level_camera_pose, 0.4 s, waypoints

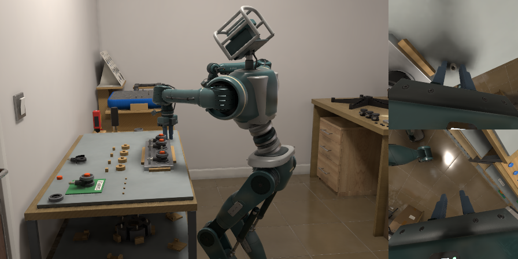R 104 413 2230, 1 100 0, -88 0 48, 31. L -147 556 2071, 1 100 0, 63 -1 77, 30. Base. Camera 585, 0 24 97, 100 2 0
R526603808501600500412500548031 L463639768501600500563499577030 B500500500

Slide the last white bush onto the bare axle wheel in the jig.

L463639768501600500563499577000
